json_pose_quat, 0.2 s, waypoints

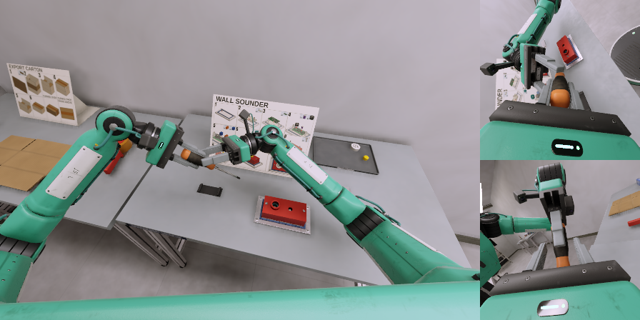R 505 86 276, -34 94 2, 87 32 -39, 55. L 499 103 275, 0 -77 -64, -51 55 -66, 29. Base. Head -2 49. Camera 134 -1 685, 66 -3 -75, -4 -100 0
{"right": {"position": [0.505, 0.086, 0.276], "rotation": [0.653, -0.508, -0.484, -0.286], "gripper": 0.055}, "left": {"position": [0.499, 0.103, 0.275], "rotation": [0.109, 0.240, -0.874, 0.409], "gripper": 0.029}, "base": [0.000, 0.000, 0.000], "head": [-0.040, 0.849]}

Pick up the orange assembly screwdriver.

{"right": {"position": [0.517, 0.052, 0.275], "rotation": [0.653, -0.507, -0.484, -0.287]}, "left": {"position": [0.499, 0.102, 0.276], "rotation": [0.110, 0.240, -0.874, 0.409], "gripper": 0.000}, "head": [-0.041, 0.849]}
